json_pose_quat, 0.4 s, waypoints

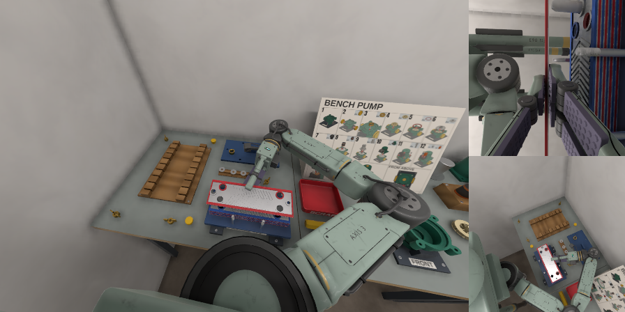R 488 8 112, -93 34 -15, 15 0 -99, 3. Base. Camera 234 13 519, 66 11 -74, 16 -99 0
{"arm": {"position": [0.488, 0.008, 0.112], "rotation": [0.545, -0.608, -0.451, 0.361], "gripper": 0.003}, "base": [0.000, 0.000, 0.000]}

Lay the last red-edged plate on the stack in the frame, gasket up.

{"arm": {"position": [0.488, 0.007, 0.087], "rotation": [0.545, -0.608, -0.450, 0.362], "gripper": 0.000}}
